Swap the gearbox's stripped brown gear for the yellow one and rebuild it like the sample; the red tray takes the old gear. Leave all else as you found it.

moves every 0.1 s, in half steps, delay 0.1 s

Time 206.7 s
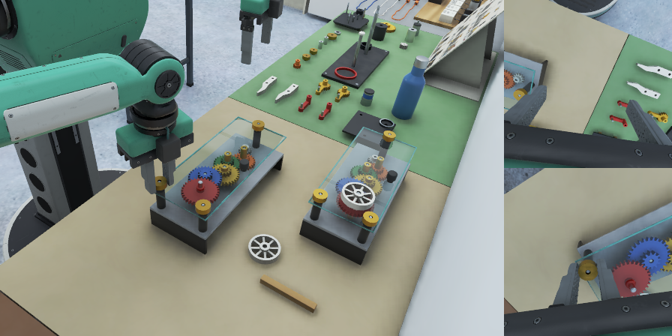C540 R470623383500600501581500559024e397564324 L509600470501600499536500593110e536559558

R498498501498610501500
R498498501500610503500
R498498501500610503500e507494503
R498498501500586503500
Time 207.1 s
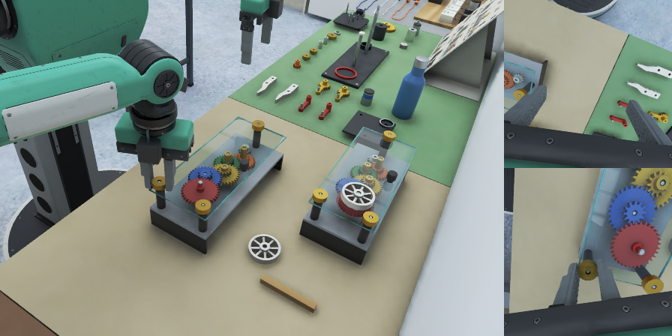C540 R470623383501600501598499479024e397564324 L509600470501600499536500593110e536559558

R498498501500540503500
R498498501500510500500
hold
hold
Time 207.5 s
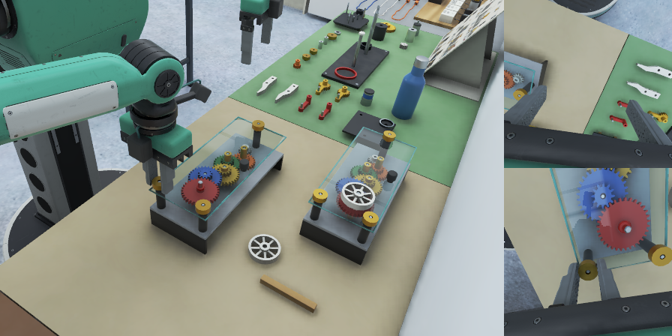C540 R470623383500600500583500444024e397563324 L509600470501600499536500593110e536559558

R498498501500500500510
R498498501500500500509
hold
hold
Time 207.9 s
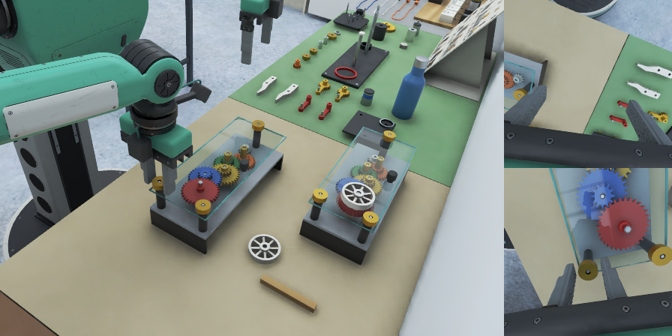C540 R470623383500600500583500444033e397563324 L509600470501600499536500593110e536559558

R498498501500474500500
R498498501500430500500
R498500501500400500500e503500500
R497500500502392499500
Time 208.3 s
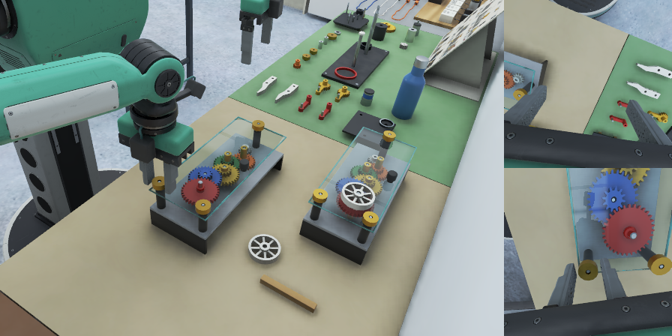C540 R470623383500600500597500475033e397563324 L509600470501600499536500593110e536559558

R498498501502390499500
R498498501500390500500
R498498501500390500500e506504501
R498498501500390500500
